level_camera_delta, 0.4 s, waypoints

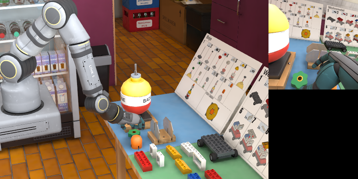R -14 755 1400, 6 83 56, 100 0 -10, 35, tips 13 6 105, 13 72 106, 6 36 62. Base. Camera 805, -1 40 92, 100 1 0

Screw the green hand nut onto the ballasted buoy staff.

R503527519500499500496t500501500i500499500m500500500 B500500500
